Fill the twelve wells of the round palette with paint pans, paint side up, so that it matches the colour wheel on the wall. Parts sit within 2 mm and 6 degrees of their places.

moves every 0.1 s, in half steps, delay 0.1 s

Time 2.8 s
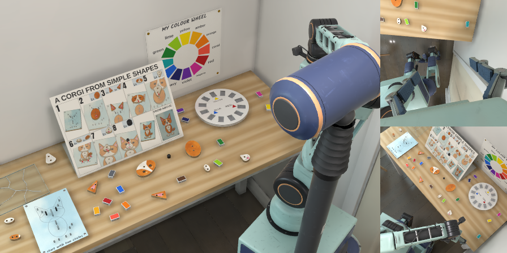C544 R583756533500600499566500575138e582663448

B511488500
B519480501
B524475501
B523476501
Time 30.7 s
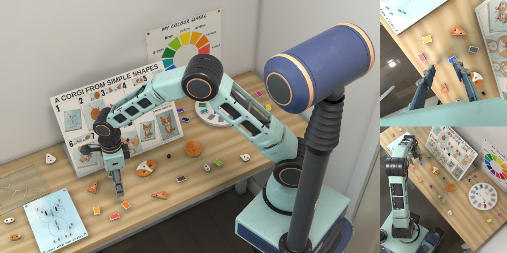C544 R427810501499600500473500596054e497688485

R438518445
R460518463500500500500
R478512480
R493508493
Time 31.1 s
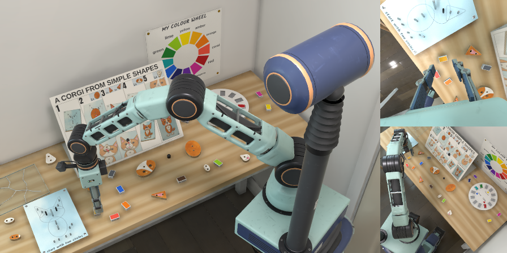C544 R413814489501600500473500596054e488698480

hold
hold
R500500500
hold
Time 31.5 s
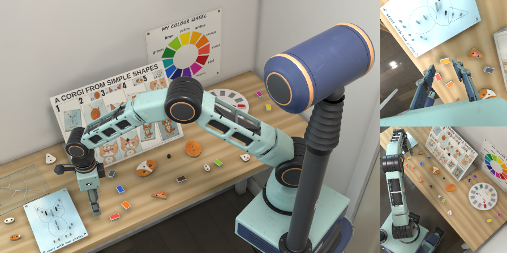C544 R412815489500600500473500596054e487699479

hold
R498514502500500500488
R497528505
R497534507500502500500
R497530505
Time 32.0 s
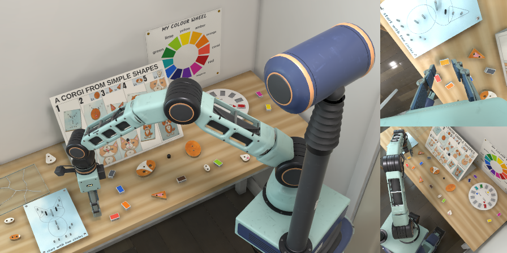C544 R412818489500600500473500596046e486701480

R498522502
R498512502500500500482
R500504500
hold
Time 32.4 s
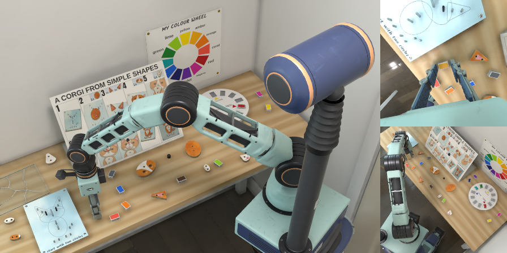C544 R411823490500600500474500597037e484704480

hold
hold
R500484500498500500494
R503466504
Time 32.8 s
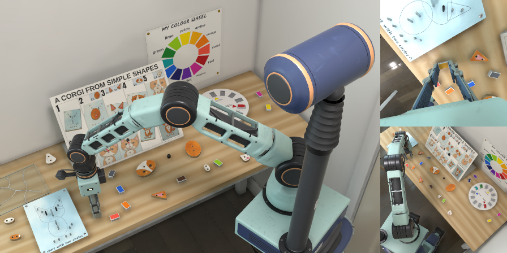C544 R411823490500600500474500597029e484704480

R518452510500502500500
R537448521
R563454540500504500500
R585470556500506500500
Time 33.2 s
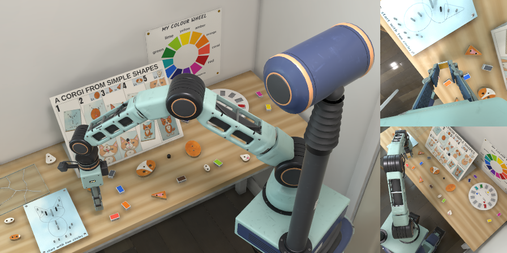C544 R414815491500600500475500597029e490696481

R597486566500508500500
R600496571500508498500e552454522
R597500574500506498500
R593502575500506498500
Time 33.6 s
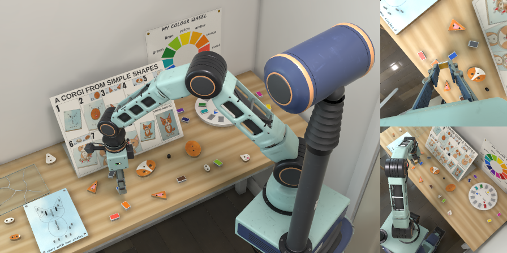C544 R433810503499600500479500598029e502684486

R594502579502506498500
R590500581502506498500
R587500584502506498500
R585500587500506498500
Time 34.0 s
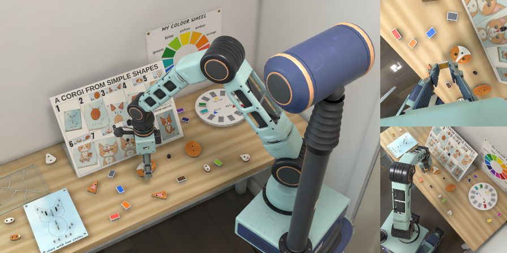C544 R453810519499600500484500599029e512678493

R584502589500506498500
R580500590500506500500
R578500592502508500500
R577500594502508498500
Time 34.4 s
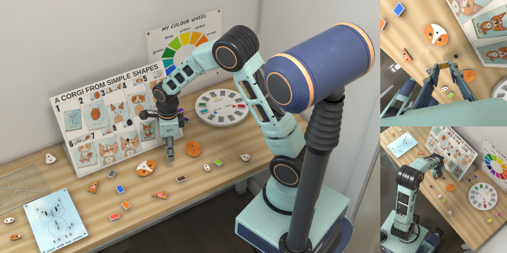C544 R474810540499600499489501599029e520676501

R571502596502506498500
R568502600500506500500
R566500603500506500500
R564500603502506500500
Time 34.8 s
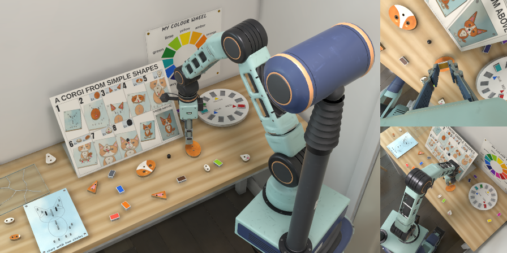C544 R488810558500600499493501600029e526677511

R558500604502506500500e512524547
R557500607502508500500
R553502610502508500500
R551502608502506500500
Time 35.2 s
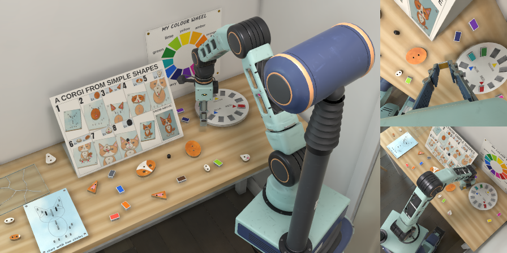C544 R503810583499600499499501600029e530683522

R547500611502506500500
R543500612502506500500
R541506612502506500500
R539512610502506500500
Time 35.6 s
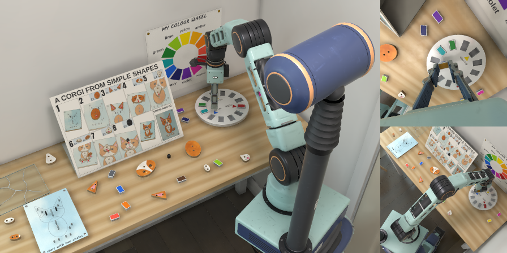C544 R514810607500600499504501600029e534693535

R531518600502506502500
R524522585502506502500
R516524558
R509522535502504500500
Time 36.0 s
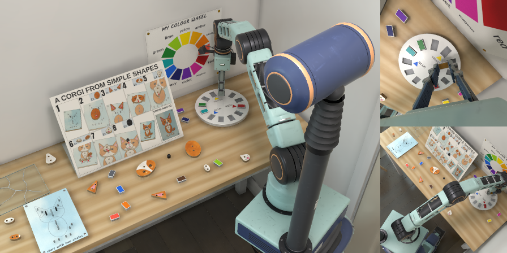C544 R522814628500600499508501600029e537710549

R501512516
R499506504
hold
R500502498
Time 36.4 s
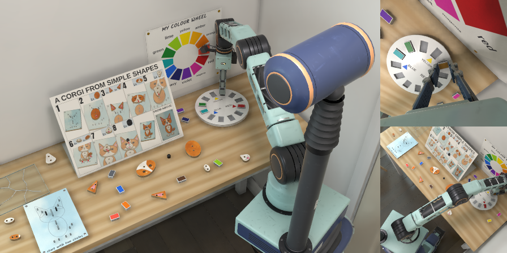C544 R523817633500600499510501600029e538716552

hold
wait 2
R502500500
R504502499
R504506499
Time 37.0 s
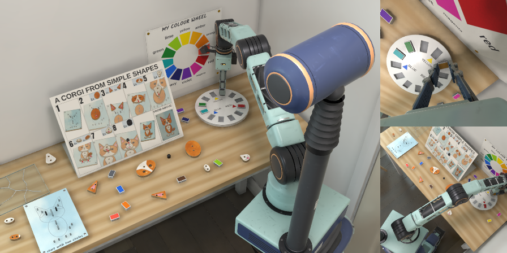C544 R523817632500600499510501600029e538716552

R502508500
R500510498
R500512498
hold
